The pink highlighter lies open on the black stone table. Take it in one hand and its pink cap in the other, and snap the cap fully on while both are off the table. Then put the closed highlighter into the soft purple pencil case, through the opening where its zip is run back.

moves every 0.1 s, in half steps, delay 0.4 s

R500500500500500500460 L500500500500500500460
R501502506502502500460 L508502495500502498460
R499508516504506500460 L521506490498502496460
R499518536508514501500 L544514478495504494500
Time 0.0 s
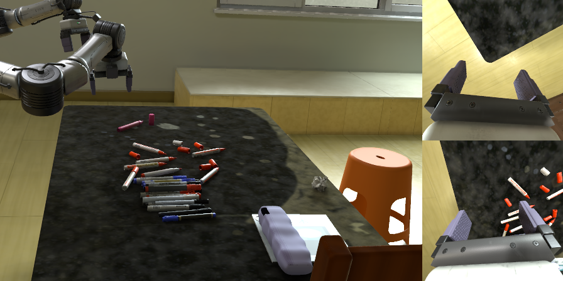C518 R432611694498595531596493527094e405591606 L382606817521596484453496412094e298591843

R499528556512522501460 L571522467493508491460
R501536574516528501460 L590526456491512485500
R500540584520532500500 L602530451490512483500
R498544589522534500500 L604532450490512483500
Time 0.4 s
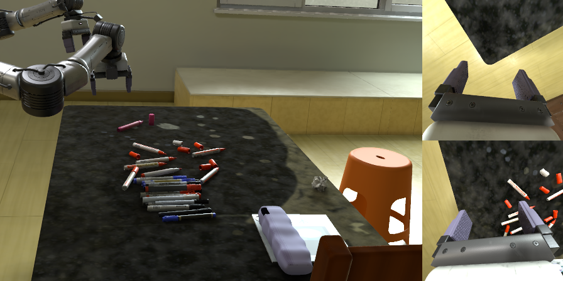C518 R432613697500594534597492522083e405593608 L386608815523596483451496413079e303595842

R498544591522534500500 L604532450490512483500
R500544590522536500500 L604532450488512483500
R500544590522536500500 L606532448488512483500
R500544588520536500500 L606532450490512483500
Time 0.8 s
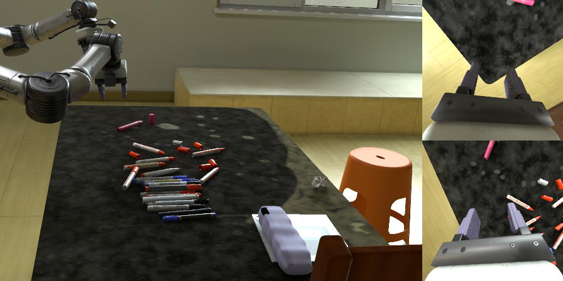C518 R432620711506590544600492503051e405598614 L403613807530592475445496417048e316605837

R500542588520534500500 L604532448490512483500
R500540584520534500500 L600530453490510483500
R499538578520532498500 L596528455490510483500
R500530562516524499500 L577524463493508487500
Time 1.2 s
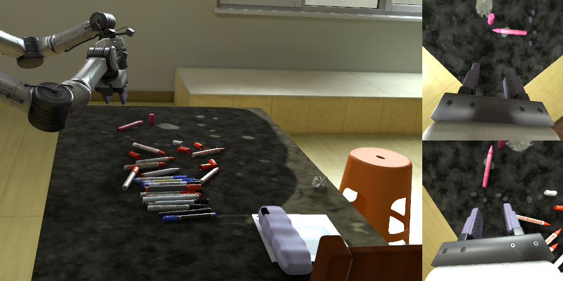C518 R431629729518583553597494477043e404607626 L425619797538586465437496422048e333614828

R500522542510516499500 L554516473495506490500
R502512520506510499500 L529508487497502494500e518508478
L512504497498500496500
R500500500
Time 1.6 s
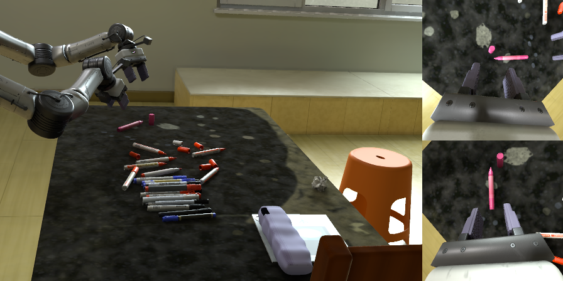C518 R431637746530575558590498455043e401616639 L445625787544579457431499428048e347618816

hold
hold
hold
R505514506
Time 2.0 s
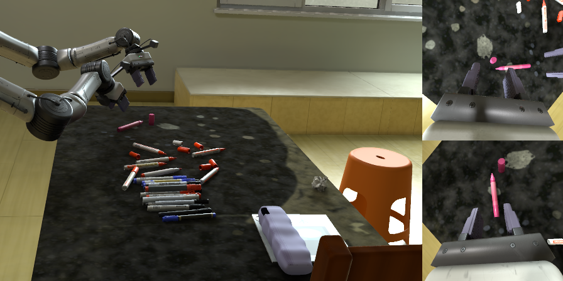C518 R431639750534573559587500450043e399620644 L450627785546577454429500429048e353619811

R509532511500502500500
R512560521500504500500
R514576525500504500500
R512574519
R505554510500502500500
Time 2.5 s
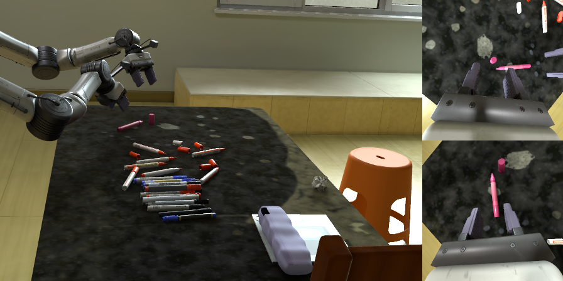C518 R431640750534573559587500450043e399620644 L450627785546576455430500429048e352619811

R502534502
R500518500
R500508500
hold
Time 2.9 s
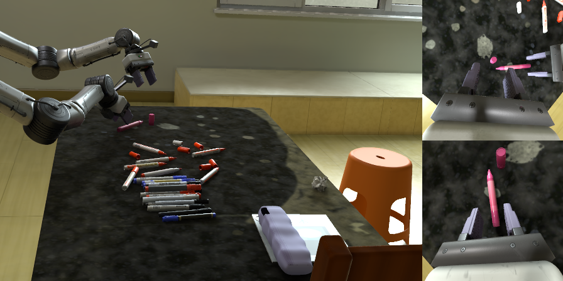C518 R434653755535573559586500448043e395625649 L450627785546576455430500429048e352619811

hold
R500500500500500500460
R500500500500500500460
R500500500500500500460
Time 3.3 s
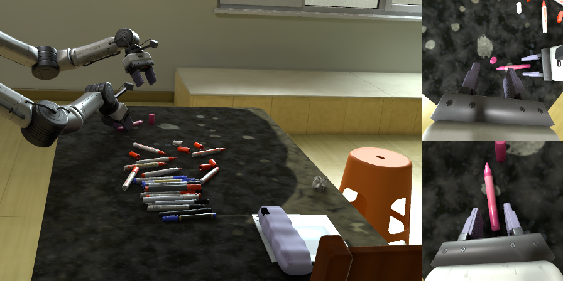C518 R434658755536573558585500448043e394627650 L450627785546576455430500429048e352619811

hold
R500498500500500500465
hold
hold
hold
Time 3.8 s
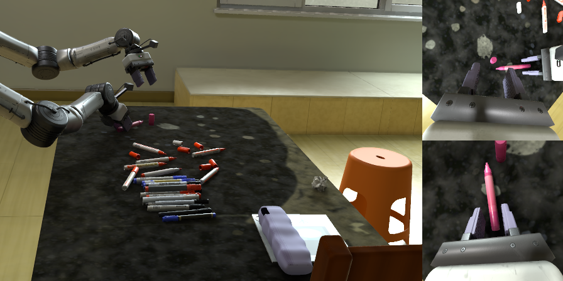C518 R434658755536573558585500448030e394627650 L450627785546576455430500429048e352619811

hold
R500490500
R500476498500500498500
R500458496497502492500
R497450492493504487500
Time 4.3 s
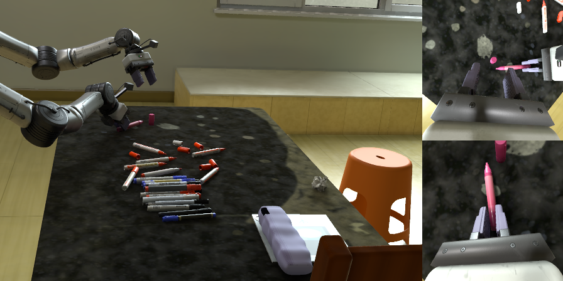C518 R434658755536573558585500448015e394627650 L450627785546576455430500429048e352619811

R493458489490506475500 L500502500
R493476485487506467500 L500504498
R490488483487508463500 L502508496
R489488485485508463500e506490497 L503512494
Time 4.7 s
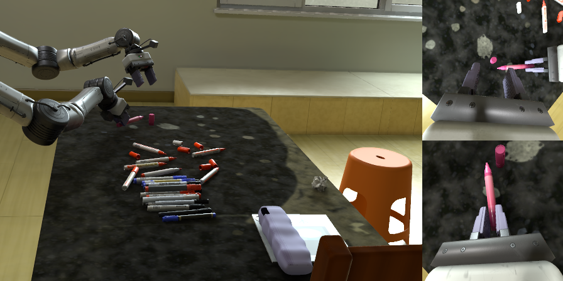C518 R434651754540572556585495447015e395624649 L450627785546576454430500429048e352619811

R487488487485508465500e536432499 L505516491500502500500
R489488489487508467500e561366509 L505520489
R495486484487508467500e559334531 L507522489
R494488480485508465500e537342553 L507524487
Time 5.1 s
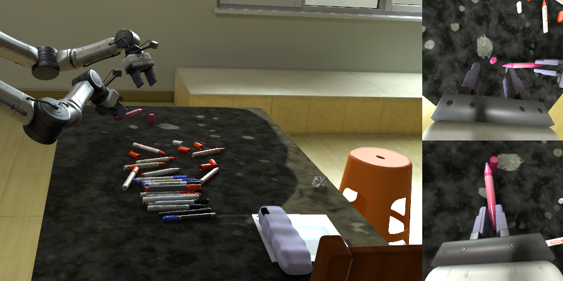C518 R432647751557566549579473444015e396624648 L451628784546576455430500429048e352619811

R490488481483508465500e514370567 L505526488
R486490481483510465500e498398568 L505528488
R486488481485510465500e488426567 L507528487500502500500
R488486483485510463500e482444566 L507526487
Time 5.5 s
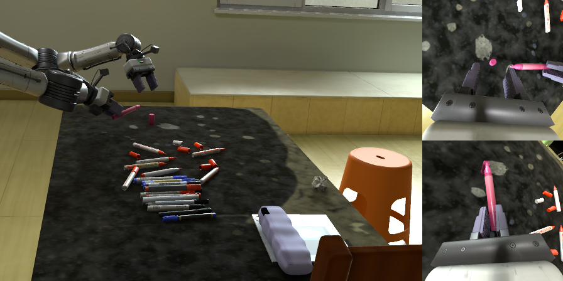C518 R430644749575554540566450444015e405603651 L452632782545576454429500430048e353621810

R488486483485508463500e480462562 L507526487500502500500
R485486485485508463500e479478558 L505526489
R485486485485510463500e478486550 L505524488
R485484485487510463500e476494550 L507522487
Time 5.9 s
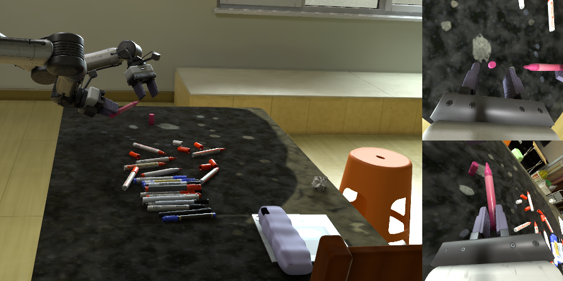C518 R428641744590533529544427447015e405578667 L453638779545576454428500430048e354623807

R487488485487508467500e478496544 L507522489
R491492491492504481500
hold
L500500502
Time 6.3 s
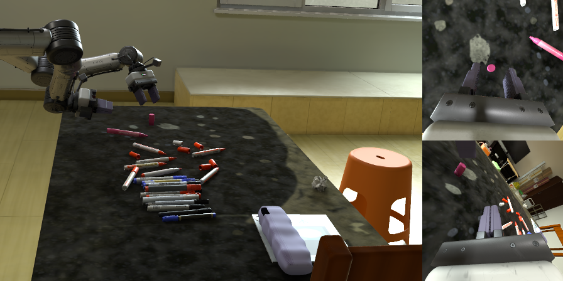C518 R426638741597514522523415453000e401575675 L454642777545576453428500431048e354624805

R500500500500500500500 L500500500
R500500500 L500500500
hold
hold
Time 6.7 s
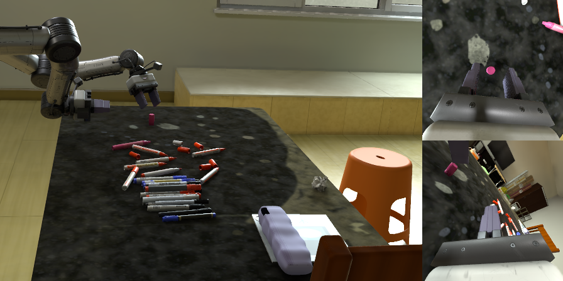C518 R424637739598503519511411456000e398574681 L455644776545576453428500431048e355626804

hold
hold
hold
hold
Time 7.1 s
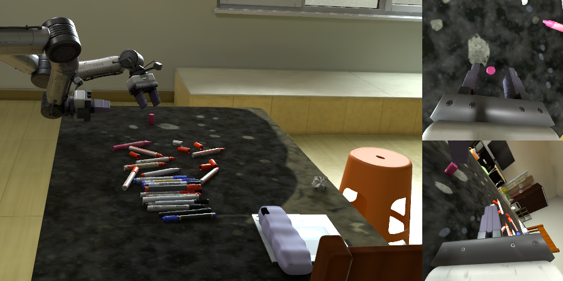C518 R424637739598503519511411456000e398574681 L455644776545576453428500431048e355626804

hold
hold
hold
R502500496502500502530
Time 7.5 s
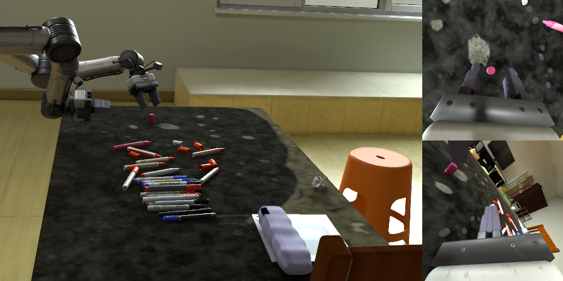C518 R424637740598503519511411456000e398574681 L455644776545576453428500431048e355626804

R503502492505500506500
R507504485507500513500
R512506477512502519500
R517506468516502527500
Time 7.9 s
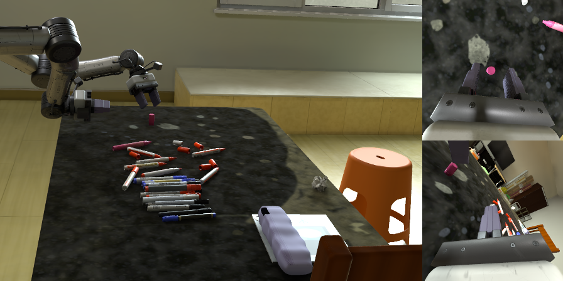C518 R424637739598503519511411456000e398574681 L455644776545576453428500431048e355626804

R519508464519502530500
R519508462521502534500
R519510462521502534500
R518510460521502534500
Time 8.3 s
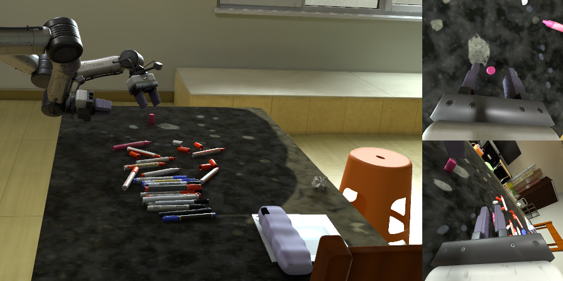C518 R426638736598512519520415451016e401573676 L455644776545576453428500431048e355626804

R518510460521502534500e517490424
R516508460521502534500e513490426
R517508462521502534500
R517508462521502534500
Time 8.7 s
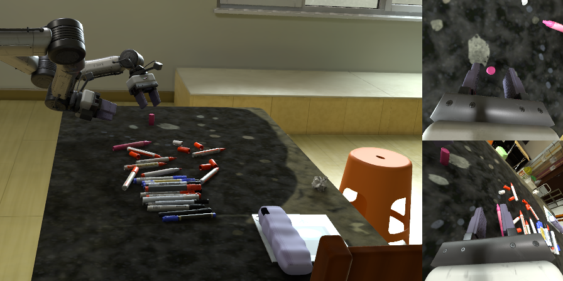C518 R430640728593532520537430439030e406571662 L455644776545576453428500431048e355626804

R519508462521500534500
R517508462521500534500
R517508462521502534500e497496426
R515508463521502534500e495498428
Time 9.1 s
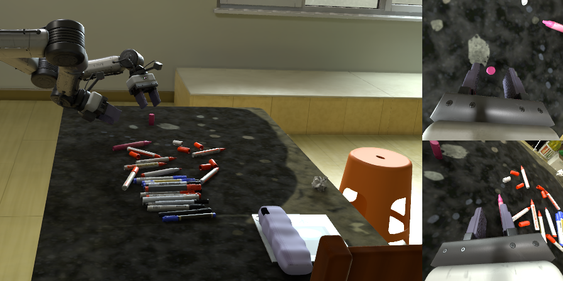C518 R433642721583550525551451429030e409570647 L455644776545576453428500431048e355626804

R515506465521502532500e492496434
R513504469519502528500 Le500496500
R510506475514502523500
R507498483509500515500
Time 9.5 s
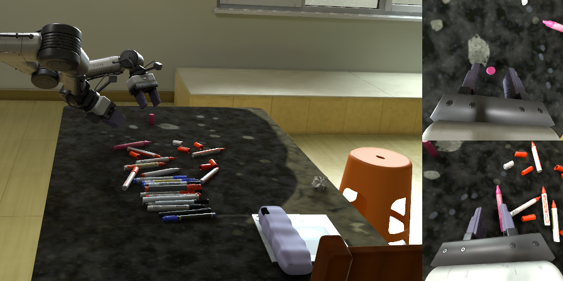C518 R437643712567566534560479423030e410570627 L455645776545576453428500431048e355626804

R505506489507500511500
hold
hold
hold
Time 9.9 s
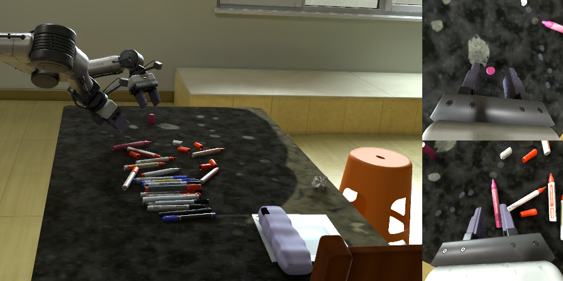C518 R439644707556572541561497421030e409569618 L455644776545576453428500431048e355625804

hold
R500512498
R500526496
R500546496
R500554498500502500500
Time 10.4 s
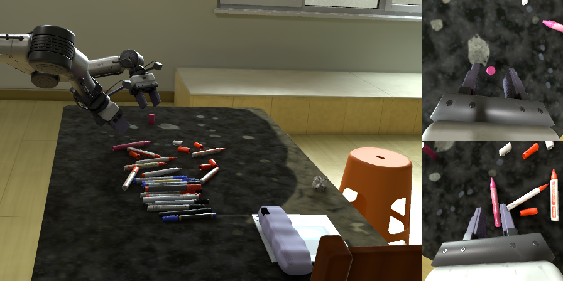C518 R440644706554573542561500421030e408569617 L455644776545576453428500431048e355625804

R500552498
R500538498
R500522500e498530496
R500512500e498524496
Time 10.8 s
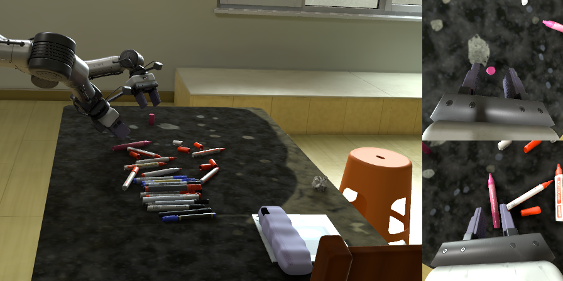C518 R440651705554573542561500421030e409573616 L455644776545576453428500431048e355625804

Re497516494
hold
R500500500
R500502498500500500470
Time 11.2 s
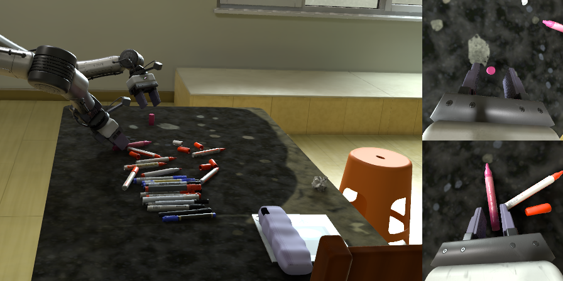C518 R440657705554573541560500420030e408581617 L455644776545576453428500431048e355625804

hold
R500500500
hold
hold
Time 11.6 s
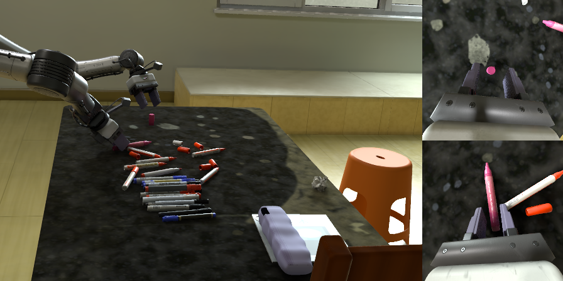C518 R440658705554573541560500420030e408583616 L455644776545576453428500431048e355625804

hold
R500498500
R500490500
R500476500
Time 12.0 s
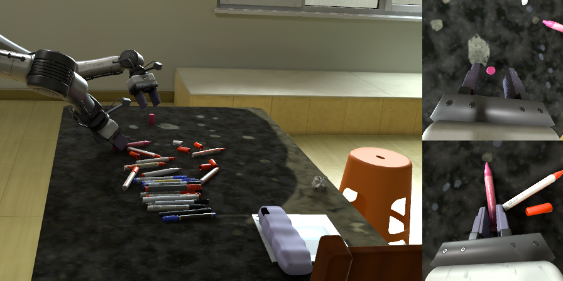C518 R440658705554573541560500420016e408584616 L455644776545576453428500431048e355625804

R498456504495500494500
R497442510493500489500e505456514
R492452521488498479500
R489472529482498474500
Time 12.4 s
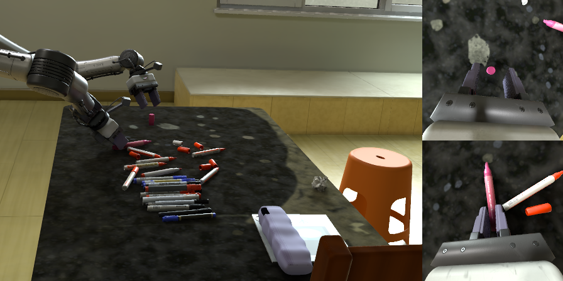C518 R440657705554573541561500420015e408583616 L455644776545576453428500431048e355625804

R483486536479500468500
R483488538479500466500
R483490536479498466500
R485488535477498466500e505494576
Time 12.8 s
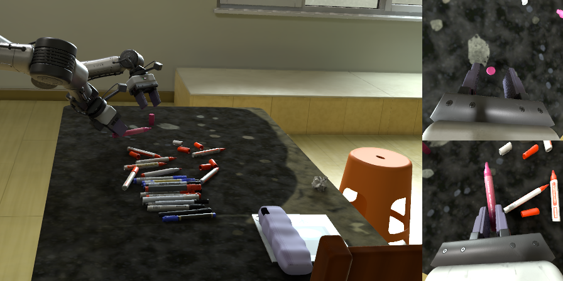C518 R439647708561570537561489421015e409576618 L455644776545576453428500431048e355626804

R483488536477500466500e501494580
R483486538479500466500e497496581
R483488536479500466500e495500577
R483486534479498464500e491498577
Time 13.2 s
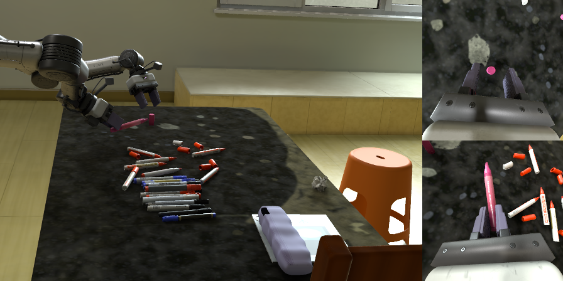C518 R435645716578556527554460426015e410576635 L455644776545576453428500431048e355626804

R483486534479498466500e486490584
R483488536479498466500e482492584
R483486538479500466500e476490589
R479488538477500466500e473494583
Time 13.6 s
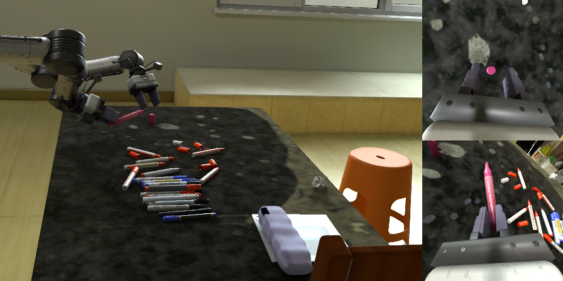C518 R432642722589541521544440433015e410576647 L455644776545576454428500431048e355626804

R479484538477500466500e471498579
R481488536479500468500e470504571
R485488532481498472500e471500561
R486492525486498475500
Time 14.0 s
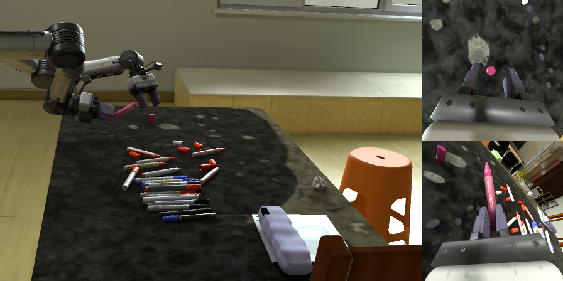C518 R428639730596521517527422443015e406574664 L455644776545576453428500431048e355626804

R489492517488500483500
R495494511493500491500
hold
R500500502500500498500
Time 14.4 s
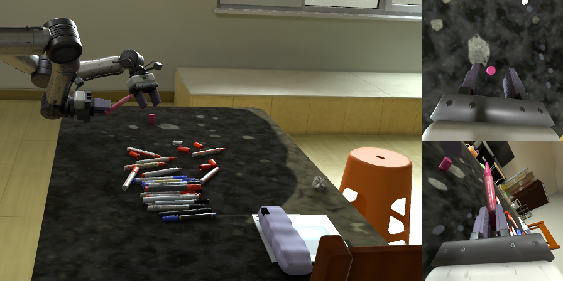C518 R425637737599502517509411456015e400574678 L455645776545577454428500431048e355626804

hold
hold
L502510498
L505522493
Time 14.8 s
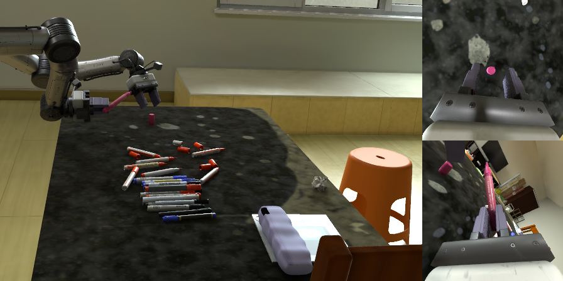C518 R424636739599496517503409459015e397574683 L455644776545576453428500431048e355626804

L509540489
L513548487
L513548487
L509536491
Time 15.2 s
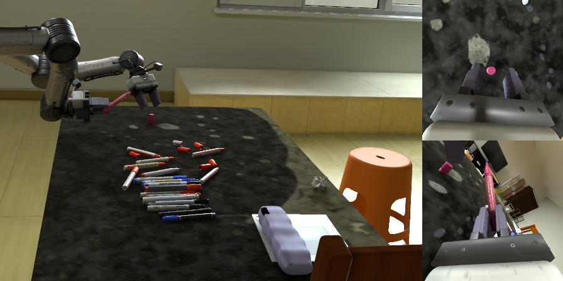C518 R423636739599496517503409459015e397575683 L456646776545577454428500431048e355626803

R500500500 L505522493502502500500
L504512498
hold
hold
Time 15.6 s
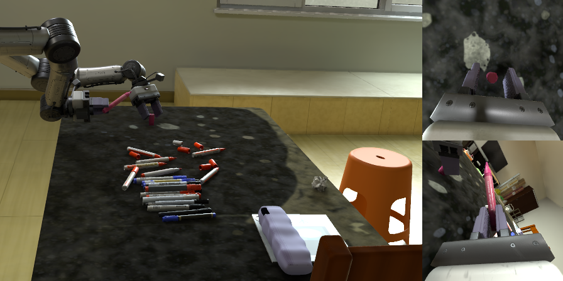C518 R423636739599496517503409459015e397575683 L458655774545576453428500431048e356628800

hold
L500500500500500500460
L500500500500500500460
L500500500500500500460
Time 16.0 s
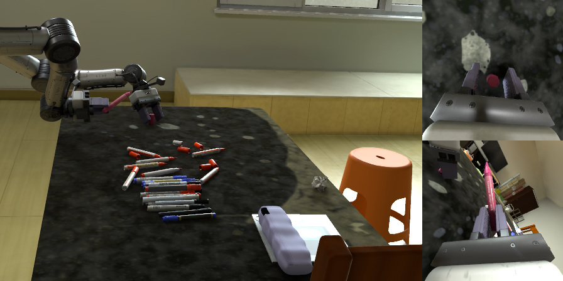C518 R423636739599496517503409459015e397575683 L458657773544577454427500431048e357629799

hold
L500500500500500500461
hold
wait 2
L500492500
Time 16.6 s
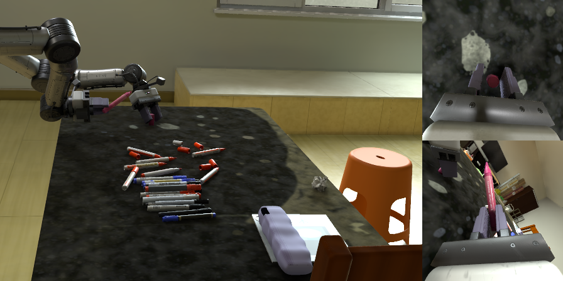C518 R423636739599496517503409459015e397575683 L459657773544577454427500431030e357629799

L500478500
L498462500496496504500
L496454498493488515500
L494456499490482523500
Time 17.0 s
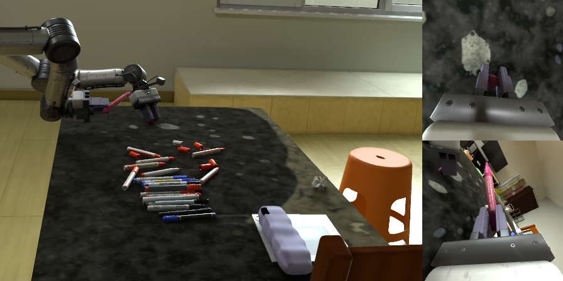C518 R423636739599496517503409459015e397575683 L459657773544577454427500431018e357629799

L494466497488480527500
L492476497487478529500
L492480497487476531500
L490480497487476531500
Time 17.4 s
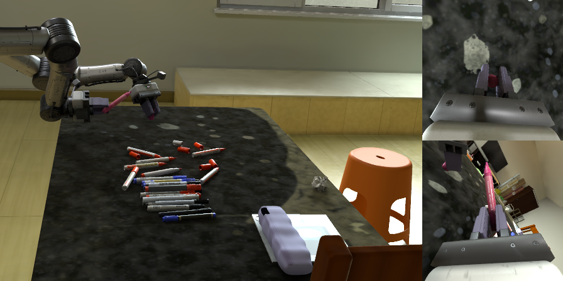C518 R423636739599496517503409459015e397575683 L458651773543577453430496429018e358627800

L492480497487478531500
L492480497487478529500
L492480497489476529500e513488487
L490478497489476531500
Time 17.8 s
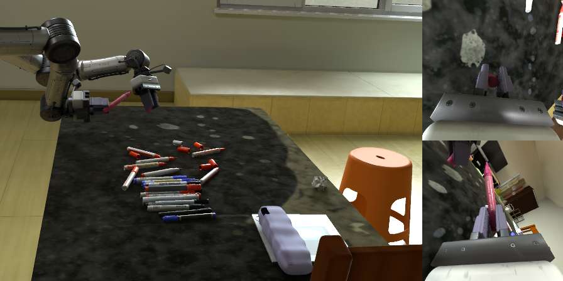C518 R423636739599496517503409459015e397575683 L456645773534581452445476420018e361623800

L491478495487476531500
L492480497487478531500
L492478497487478529500
L492478497487476529500
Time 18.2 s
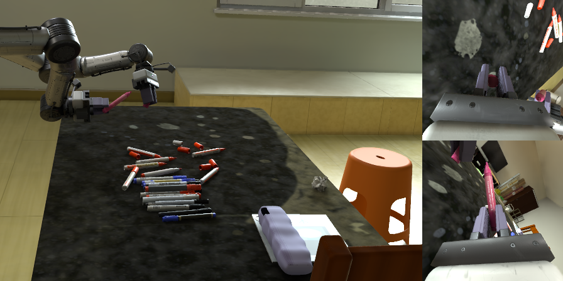C518 R423636739599496517503409459015e397575683 L455641772525583449465459416018e363620799

L491478495487476529500
L491478495487478531500
L492478497487478531500
L494478497487476531500
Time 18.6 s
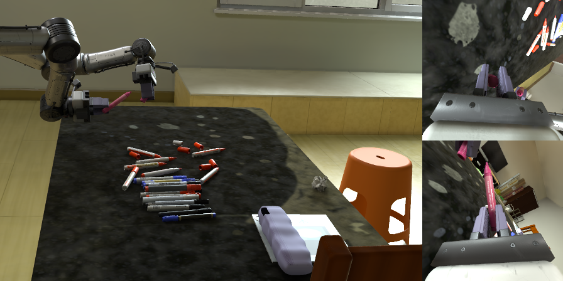C518 R423636739599496517503409459015e397575683 L453636771515582444493445417018e366616797

L492478497489476529500
L491478495489478529500
L489480493487478529500
L486486483488480525500
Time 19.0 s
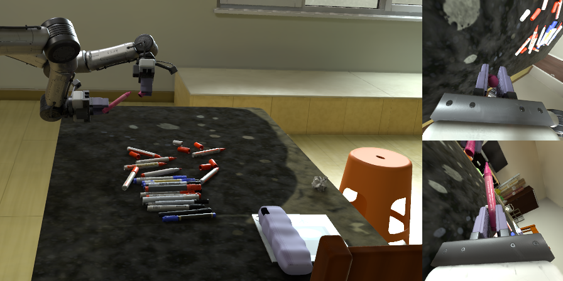C518 R423636739599496517503409459015e397575683 L451632770508579439516438423018e368615796

L477498472493486517500e485522507
L475508468497494508500e481522512
L480510478
L491504489
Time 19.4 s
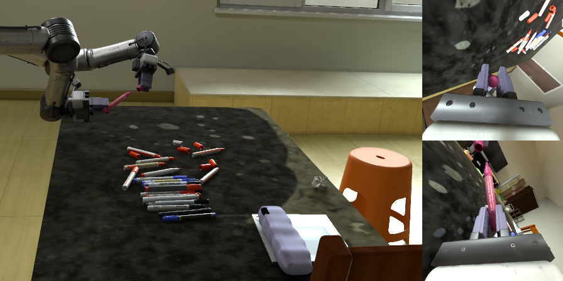C518 R423636739599496517503409459015e397575683 L449627769503574433541438433018e369613795

hold
hold
hold
hold
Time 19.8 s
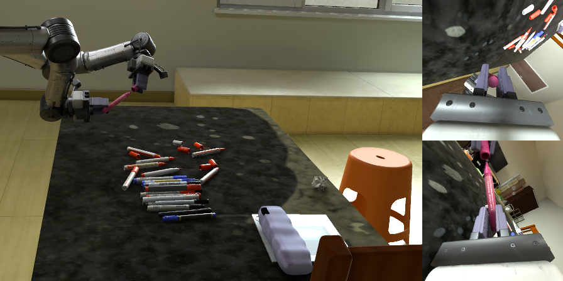C518 R423636739599496517503409459015e397575683 L445628764501572430550439438018e366617797

L498502496
L495504492
L489506485
L484508481
L482510478
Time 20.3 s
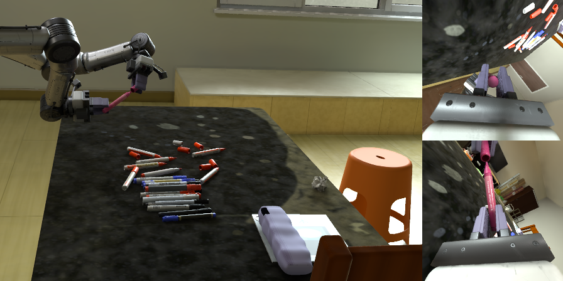C518 R423636739599496517503409459015e397575683 L445628763501572430550439438018e366617797

L482512476
L482512474
L482512474
L482510476
